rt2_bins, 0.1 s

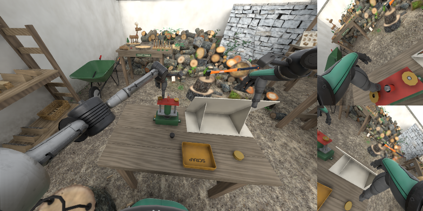R 487 -325 346, 0 0 -100, 100 0 0, 96, tips 15 -12 123, 21 106 124, 4 106 125, -13 107 122, -28 104 102. L 678 29 210, -1 1 -100, -100 2 1, 80, tips 19 1 125, 24 -94 126, 6 -94 125, -10 -40 66, -21 -39 59. Base. Head 5 40. Camera 101 6 611, 74 7 -67, 9 -100 0

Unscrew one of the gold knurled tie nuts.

0 128 128 128 128 128 128 0 128 128 128 128 128 128 128 128 128 128 128 128 128 128 128 124 135 128 128 128 128 43 128 128 128 128 128 128 128 128 128 128 128 128 128 128 128 128 128 128 128 128
